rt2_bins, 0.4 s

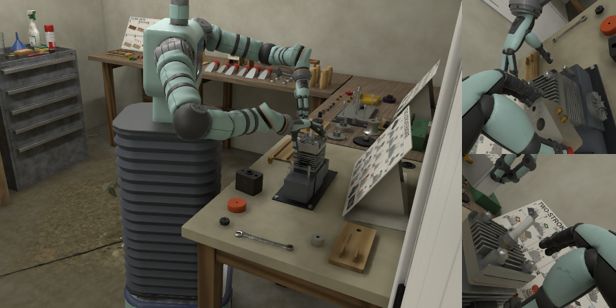R 461 -220 192, 45 22 -86, 79 36 50, 81, tips 13 -10 103, 18 89 104, 3 89 105. L 445 -72 240, 8 1 -100, -9 100 0, 59, tips 12 -5 105, 18 -77 107, 3 -76 105. Base. Camera 257 -1465 694, -3 91 -41, 100 5 3

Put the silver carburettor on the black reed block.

0 128 128 128 128 128 128 0 128 128 128 128 128 128 128 128 128 145 128 127 128 128 187 116 128 128 128 128 128 128 128 128 128 128 128 128
